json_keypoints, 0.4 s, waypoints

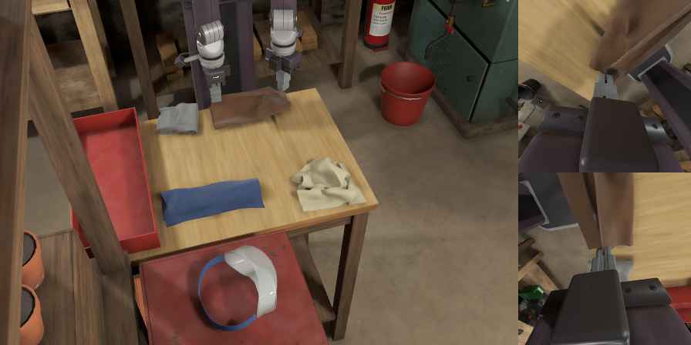R 374 -103 873, -1 0 -100, 100 2 -1, 2. L 376 100 874, 0 0 -100, -84 -54 0, 2. Base. Camera 1597 -250 1874, -66 14 -74, 24 97 -3
{"right": {"points": [375.0, -102.8, 993.2, 362.6, -103.5, 873.3, 385.1, -103.1, 873.1]}, "left": {"points": [375.5, 100.1, 994.1, 366.4, 94.5, 874.1, 384.9, 106.3, 874.2]}, "base": [0.0, 0.0, 0.000]}

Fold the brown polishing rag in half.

{"right": {"points": [360.4, -104.2, 951.3, 348.5, -105.0, 831.5, 369.7, -104.7, 831.2]}, "left": {"points": [360.9, 100.8, 952.3, 351.6, 95.0, 832.3, 370.2, 107.0, 832.3]}, "base": [0.1, -0.1, 0.000]}
